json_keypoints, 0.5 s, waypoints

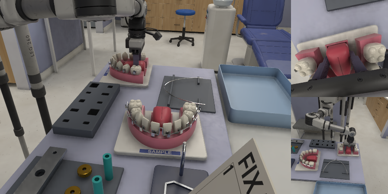R 488 386 45, 0 -1 -100, 41 -91 1, 53. Base. Camera 983 -380 414, -44 75 -49, 86 51 1
{"arm": {"points": [488.7, 387.0, 165.5, 473.5, 419.4, 45.2, 503.5, 352.4, 45.8]}, "base": [0.0, 0.0, 0.000]}

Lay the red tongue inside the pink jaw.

{"arm": {"points": [490.1, 388.2, 155.5, 470.7, 426.8, 35.2, 506.8, 346.1, 35.9]}}
